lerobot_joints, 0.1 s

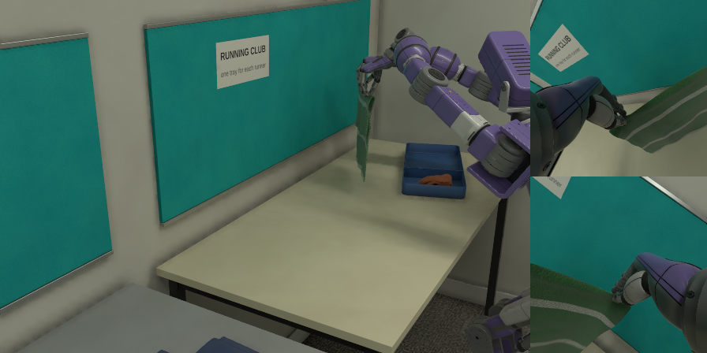R joints 138 23 -79 47 89 -47 0, 780 -111 387, 43 20 -88, 80 37 48, 0, tips 12 38 125, 20 52 126, 4 52 126, -12 46 122. L joints 153 -2 -93 44 69 -104 78, 648 39 388, 9 8 -99, -74 -66 -12, 0, tips 14 -37 126, 22 -52 126, 4 -52 126, -13 -46 122. Torso joints 346. Base. Camera -544 1777 823, 66 -67 -34, -72 -70 -2
{"right_j1.pos": 138.4, "right_j2.pos": 23.1, "right_j3.pos": -79.2, "right_j4.pos": 46.8, "right_j5.pos": 89.2, "right_j6.pos": -47.1, "right_j7.pos": 0.4, "right_grip.pos": 0, "right_thumb_x.pos": 12.4, "right_thumb_y.pos": 37.6, "right_thumb_z.pos": 125.3, "right_index_x.pos": 20.2, "right_index_y.pos": 52.0, "right_index_z.pos": 126.0, "right_middle_x.pos": 3.6, "right_middle_y.pos": 52.5, "right_middle_z.pos": 126.1, "right_ring_x.pos": -12.4, "right_ring_y.pos": 46.4, "right_ring_z.pos": 121.9, "left_j1.pos": 152.7, "left_j2.pos": -2.2, "left_j3.pos": -93.1, "left_j4.pos": 44.0, "left_j5.pos": 69.3, "left_j6.pos": -104.4, "left_j7.pos": 77.7, "left_grip.pos": 0, "left_thumb_x.pos": 14.3, "left_thumb_y.pos": -37.1, "left_thumb_z.pos": 125.6, "left_index_x.pos": 22.2, "left_index_y.pos": -52.1, "left_index_z.pos": 126.2, "left_middle_x.pos": 3.9, "left_middle_y.pos": -52.0, "left_middle_z.pos": 126.0, "left_ring_x.pos": -12.5, "left_ring_y.pos": -46.5, "left_ring_z.pos": 121.9, "t1.pos": 345.6, "forward.pos": 0.0, "left.pos": 0.0, "turn_left.pos": 0.0}

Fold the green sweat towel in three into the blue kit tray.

{"right_j1.pos": 138.5, "right_j2.pos": 23.1, "right_j3.pos": -79.4, "right_j4.pos": 47.0, "right_j5.pos": 89.0, "right_j6.pos": -47.0, "right_j7.pos": 0.7, "right_grip.pos": 1, "right_thumb_x.pos": 17.3, "right_thumb_y.pos": 65.3, "right_thumb_z.pos": 114.2, "right_index_x.pos": 19.4, "right_index_y.pos": 34.5, "right_index_z.pos": 119.1, "right_middle_x.pos": 4.0, "right_middle_y.pos": 44.5, "right_middle_z.pos": 122.0, "right_ring_x.pos": -12.4, "right_ring_y.pos": 47.2, "right_ring_z.pos": 121.9, "left_j1.pos": 152.7, "left_j2.pos": -1.6, "left_j3.pos": -93.0, "left_j4.pos": 44.7, "left_j5.pos": 69.3, "left_j6.pos": -104.4, "left_j7.pos": 77.9, "left_grip.pos": 0, "left_thumb_x.pos": 17.4, "left_thumb_y.pos": -66.2, "left_thumb_z.pos": 113.4, "left_index_x.pos": 19.2, "left_index_y.pos": -34.2, "left_index_z.pos": 118.2, "left_middle_x.pos": 4.6, "left_middle_y.pos": -44.2, "left_middle_z.pos": 122.2, "left_ring_x.pos": -12.5, "left_ring_y.pos": -47.2, "left_ring_z.pos": 121.8, "t1.pos": 345.6, "forward.pos": 3.5, "left.pos": -33.3, "turn_left.pos": -2.1}
